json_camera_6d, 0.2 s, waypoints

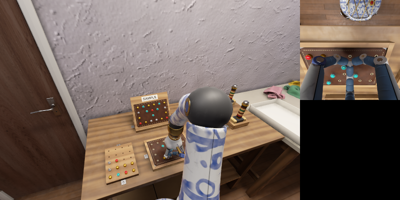R 121 304 754, 0 82 57, -98 -12 18, 11, tips 0 -13 131, 12 7 132, -11 6 132. Base. Camera 729, 0 -82 -57
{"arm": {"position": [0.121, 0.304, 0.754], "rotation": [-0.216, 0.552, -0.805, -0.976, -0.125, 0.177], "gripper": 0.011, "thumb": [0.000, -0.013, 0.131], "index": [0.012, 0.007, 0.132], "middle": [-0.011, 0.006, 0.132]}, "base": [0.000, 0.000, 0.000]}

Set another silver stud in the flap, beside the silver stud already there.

{"arm": {"position": [0.121, 0.304, 0.754], "rotation": [-0.217, 0.553, -0.805, -0.976, -0.122, 0.179], "gripper": 0.000, "thumb": [0.000, -0.005, 0.126], "index": [0.001, 0.000, 0.123], "middle": [0.000, -0.001, 0.123]}, "base": [0.000, 0.000, 0.000]}
